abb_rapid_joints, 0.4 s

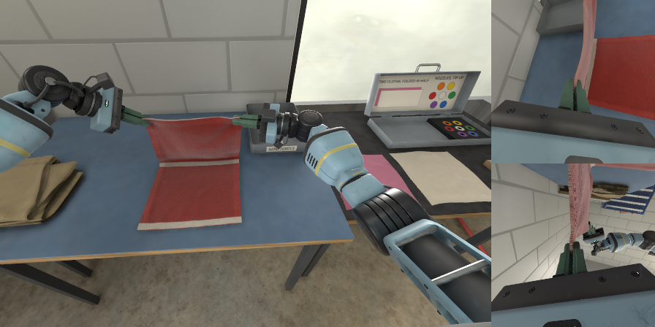R joints 82 8 -31 45 116 -61 -104, 702 -16 1005, 24 97 -1, -91 22 -36, 4. L joints 95 40 -51 68 -86 68 -82, 696 249 1017, 41 -61 -68, -86 -2 -51, 3. Torso joints 425. Base. Head -4 45. Camera 185 -5 1336, 71 -5 -71, -7 -100 0
T_ROB_R: MoveAbsJ [81.9,8.2,-31.0,45.1,116.4,-61.2,-104.0], vmax, fine, tool0;
T_ROB_R: g_MoveTo 3.6;
T_ROB_L: MoveAbsJ [94.6,39.8,-51.4,67.7,-86.4,68.1,-81.7], vmax, fine, tool0;
T_ROB_L: g_MoveTo 2.8;
Set_torso [425.0];
Set_base [0.0,0.0,0.0];
Set_head [-4.0,45.0];

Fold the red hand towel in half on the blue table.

T_ROB_R: MoveAbsJ [76.7,10.2,-30.5,54.4,114.9,-60.7,-110.1], vmax, fine, tool0;
T_ROB_R: g_MoveTo 5.7;
T_ROB_L: MoveAbsJ [86.7,47.6,-49.2,82.7,-88.7,57.9,-80.7], vmax, fine, tool0;
T_ROB_L: g_MoveTo 1.1;
Set_base [-0.2,0.0,0.0];
